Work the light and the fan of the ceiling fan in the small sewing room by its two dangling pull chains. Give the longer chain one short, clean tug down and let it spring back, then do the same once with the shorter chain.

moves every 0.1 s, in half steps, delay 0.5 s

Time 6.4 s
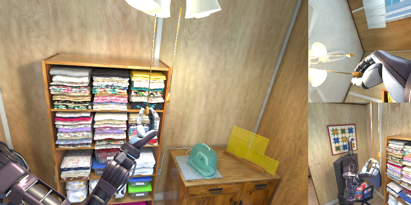C521 R500561384486416553597499525010t513528605i518551605m503551605r490549603l477554592e448656357

Rt501512497i500492498m500499499
Rt502520493i499488496m500498498
R497500501t502521491i499487495m500496498
R499510502t502519492
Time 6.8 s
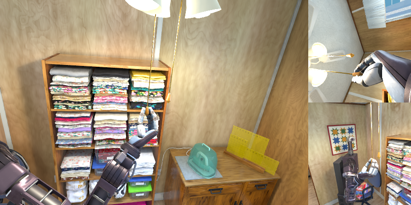C521 R500561384486416552597499525005t512530605i518549606m503545605r489543603l477546592e448656357

R499520502t502515494m500498499
R500526500t503517493i498486495
R500526500t502514495i498489496
Rt500505499i500496499
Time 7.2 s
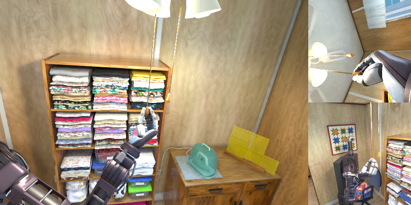C521 R500561384486416553597499525001t512533604i518549606m503544604r489541602l477542592e448656357

Rt500499500i501501500m500501500r500501500l500501500
R502502501t499497500i501503500m500503500r500504500l500504500
R500498500t499497499i500503499m500506500r500506500l500505500
Rt500484500i500513499m500513501r500518501l500522500
